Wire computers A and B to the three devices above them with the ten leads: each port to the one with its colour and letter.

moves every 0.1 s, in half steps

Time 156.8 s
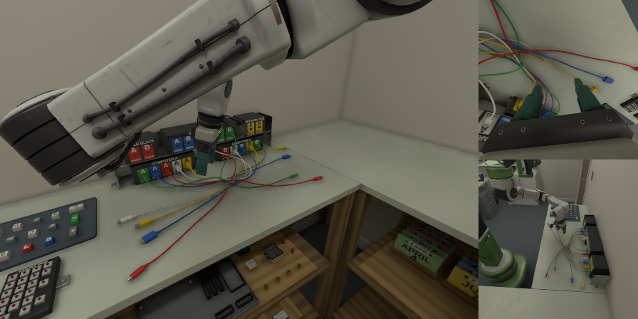C526 R472573393479598504483500401062e448519317

R470512400500462500500e514500398
R470510400500462500500
R469510398498462500500
R472510399498462498500
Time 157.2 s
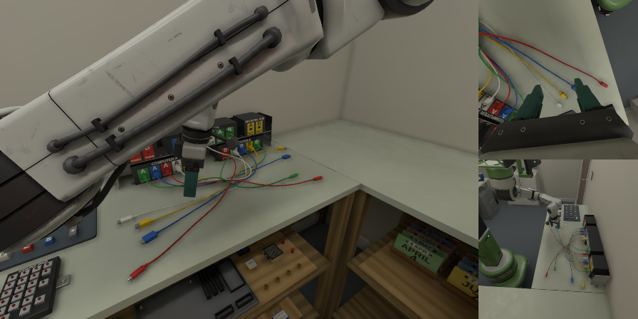C526 R465576369479598497515500401062e452520294

R472510399500462498500
R470510400500462500500e549490399
R470510400498462500500e552486407
R472510403498462500500e555488414
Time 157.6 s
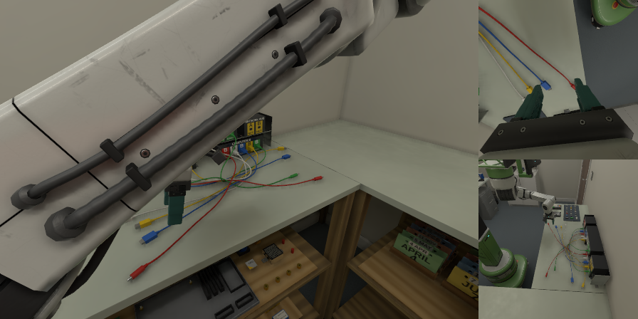C526 R458578348481598491542500409062e463519272

R475514419500468500500e551490429
R476516439500478500500
R478518465
R483518482
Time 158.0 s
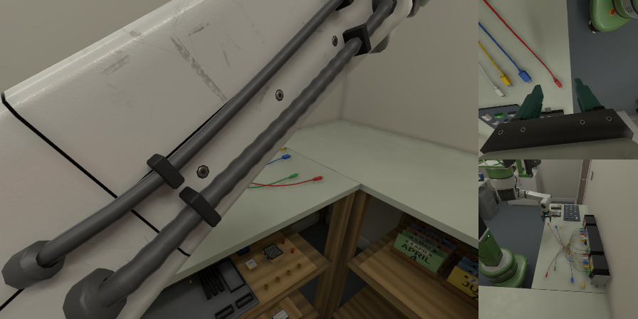C526 R454582337483598489554500416062e472517261

R491512495500500500500
hold
R500500500
R500500500
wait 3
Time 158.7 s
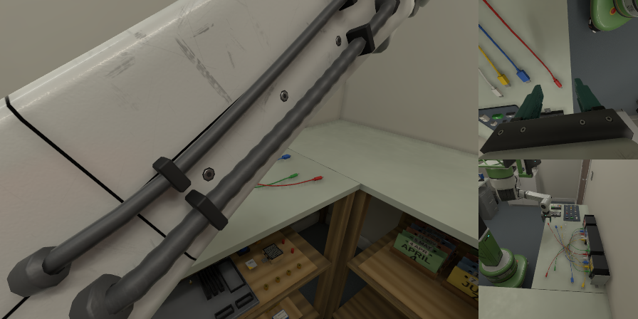C526 R453583336483598489554500416062e472517260

R494508499500492500460
R485520494500484500500
R476534492500474500500
R470542489500468500500
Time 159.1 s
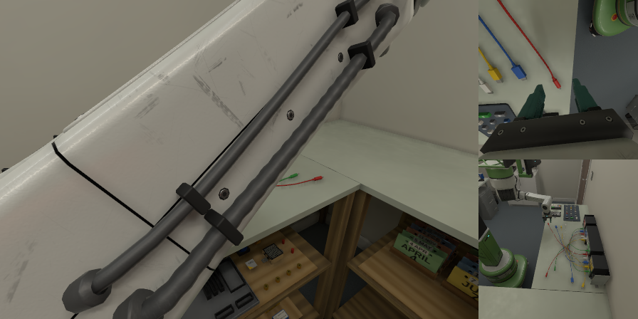C526 R449588335485598487565500424051e474521261

R466546489500466500500
R468546489500466500500
R476544490500476500500
R485540492500486502500e503514508
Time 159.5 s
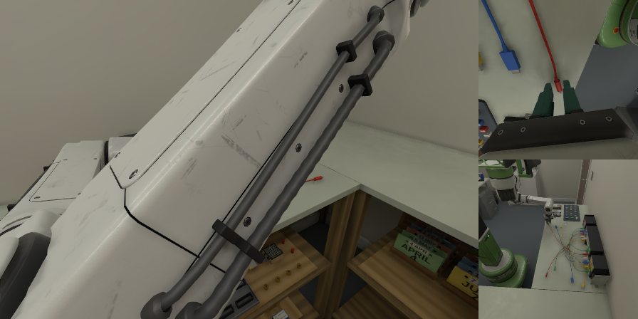C526 R443597333488598484579500438022e476527264

R491530495e501508506
R498518498500498500500
R500508498
hold
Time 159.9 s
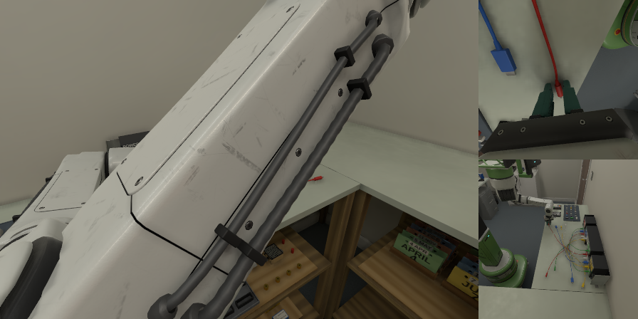C526 R442602332488598483581500441022e477529265

hold
R500498500500500500478
hold
hold
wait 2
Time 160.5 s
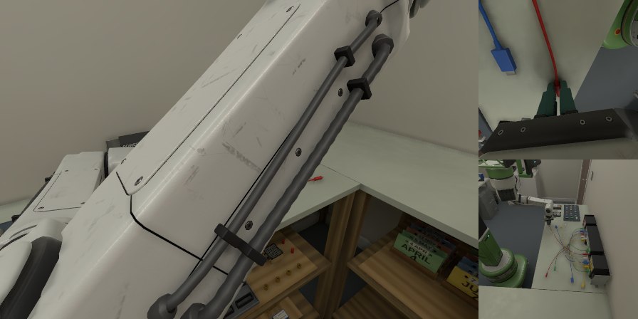C526 R442602332488598483581500441012e477529265

hold
hold
hold
R500474502
R499450506500504500500
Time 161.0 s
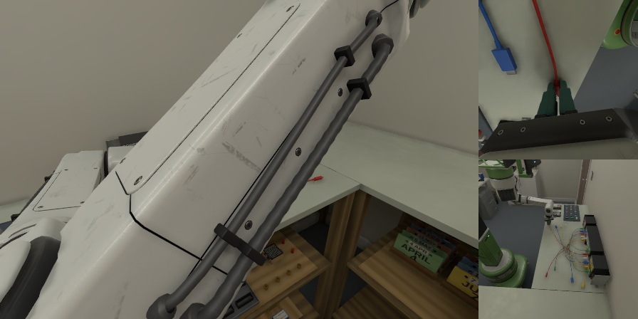C526 R442600332488598483581500441011e476528265

R496450523500518500500
R491464542500530500500
R488474553500536500500
R486480555500536500500e455478534
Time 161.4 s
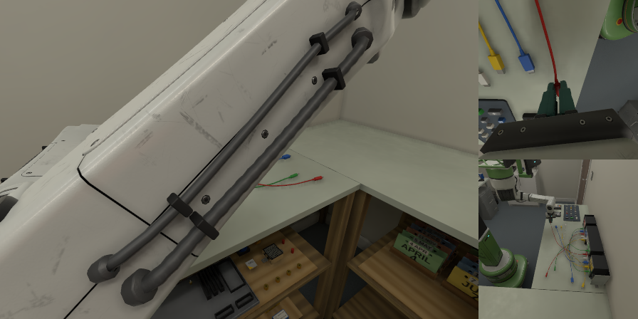C526 R440591340485598486568500427011e470524268

R488484555500538500500
R488484553500538500500
R488482553500538502500
R488482555500536502500
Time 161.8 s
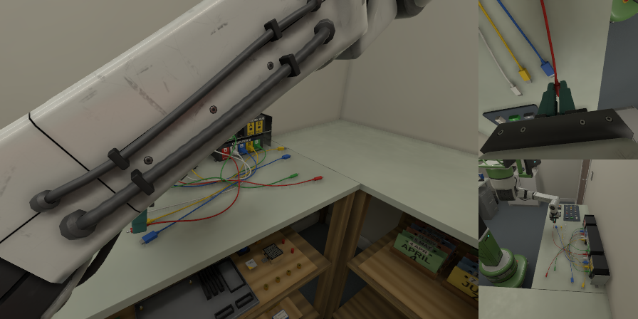C526 R438588351481598490545500411011e461520276

R490482554500536500500
R490484552502538500500
R488482553502538500500e471476533
R490482552500536500500e469474535
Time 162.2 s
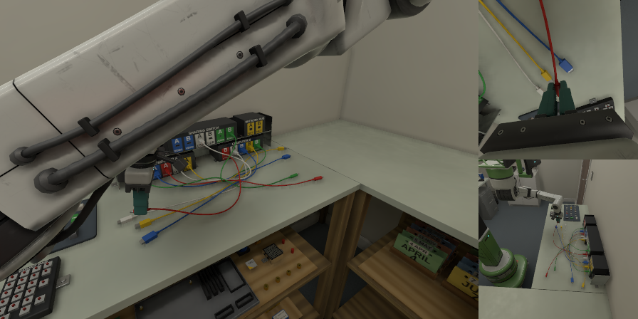C526 R435584363480598496519500402011e455516283

R490484552500536500500
R490484550500538500500
R490482550500538500500
R490482550500538500500
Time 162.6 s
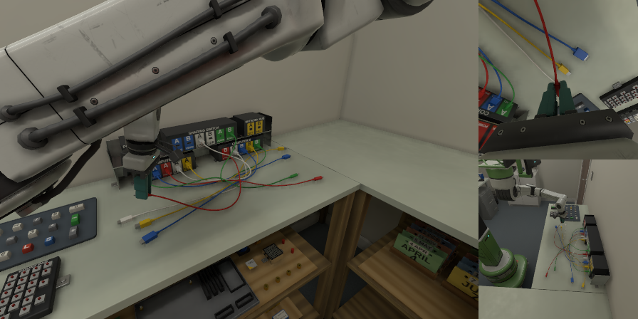C526 R433581374479598501492500400011e449512291

R490482550500536500500
R492484550500536500500e481480535
R492484554502538500500e482478537
R490482554502538500500
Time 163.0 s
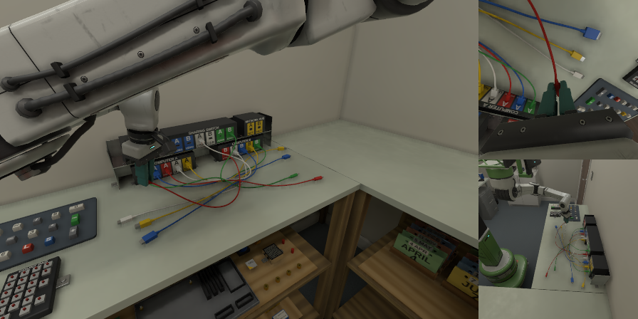C526 R431577385481598507465500406011e445507299

R488482555500536500500
R488482555500536500500
R488482555500538500500
R489482556500538502500
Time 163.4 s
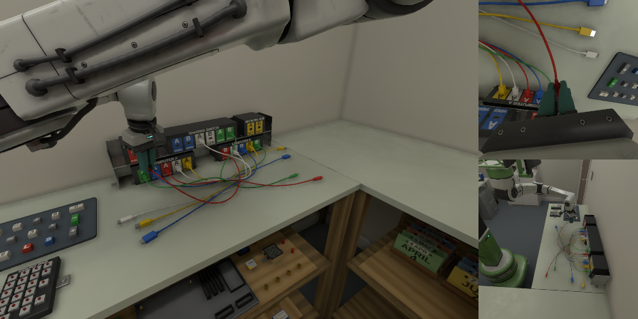C526 R429574395483598511443500418011e442504308

R489484556502538500500
R489484556502536500500e491484546
R489482556500536500500
R489486556500536502500
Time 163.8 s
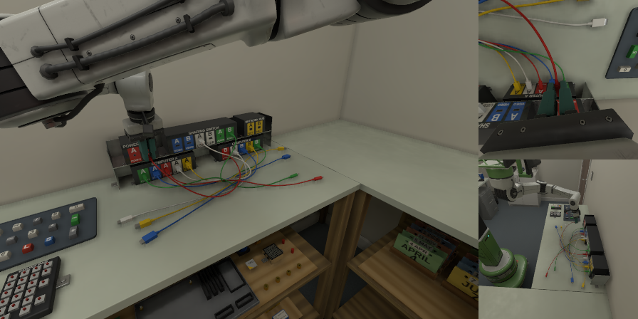C526 R426570409488598516421500439011e441501318

R486508551500526500500
R482528541500512500500
R485528531
R487514520
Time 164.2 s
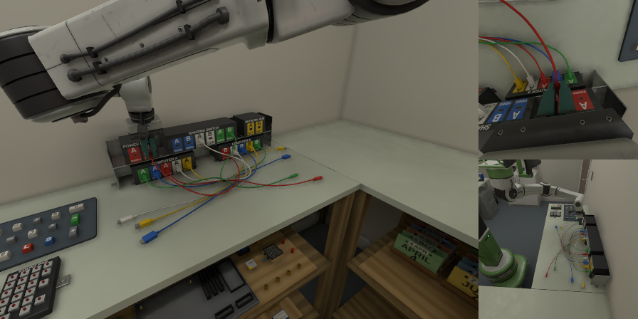C526 R423574418490598517414500449011e441503327

R492504513
hold
R500500502500502500500
hold
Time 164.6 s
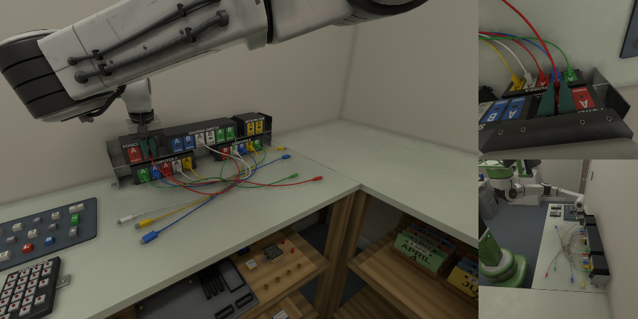C526 R422574420490598517414500449011e442504329

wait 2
R500498500
R498498502
R497498505
R497498509
